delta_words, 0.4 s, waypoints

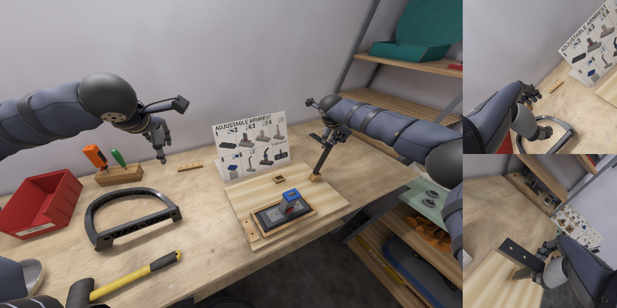R 418 408 531, 2 100 -3, 92 0 38, 24, tips 15 26 124, 24 65 125, 7 65 126, -10 42 57, -22 41 52. L -194 288 346, 0 100 0, 18 0 -98, 64, tips 15 -7 124, 21 -86 126, 4 -86 125, -13 -87 122, -28 -89 109. Base. Head 7 41. Camera 648, 0 66 75, 100 0 0

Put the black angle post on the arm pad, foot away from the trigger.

R left 96 up 70 near 92 tipaway 1 tipleft 1 close 15t502527490i498486496m499485494r500500499l500501499 L near 1 open 1t500500500i500499500m500500500r500500500l500500500 B500500500
